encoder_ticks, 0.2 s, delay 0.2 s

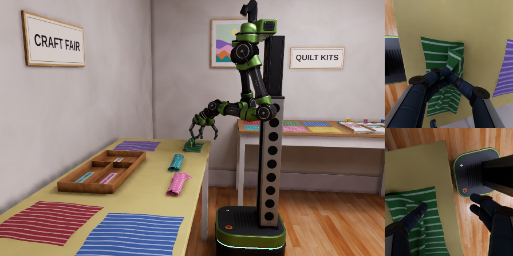R joints -49 -22 119 -33 -75 -123, 305 -51 851, -1 0 -100, -99 11 1, 80, tips 0 -50 146, 12 48 147, -12 48 147. L joints -27 -27 124 -27 -46 -149, 394 120 887, 28 0 -96, 95 -9 28, 0, tips 0 6 146, 12 -6 147, -12 -6 147. Torso joints 689. Base. Camera 251 2167 1326, 8 -98 -18, -100 -8 1
1496,1796,3407,1677,1195,651,80,0,-50,146,12,48,147,-12,48,147,1737,1737,3457,1737,1529,356,0,0,6,146,12,-6,147,-12,-6,147,689,0,0,2048

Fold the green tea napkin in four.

1483,1788,3409,1667,1198,668,80,0,-49,146,12,48,147,-12,48,147,1733,1730,3455,1725,1538,369,1,0,-12,137,12,8,140,-12,7,141,689,0,0,2048
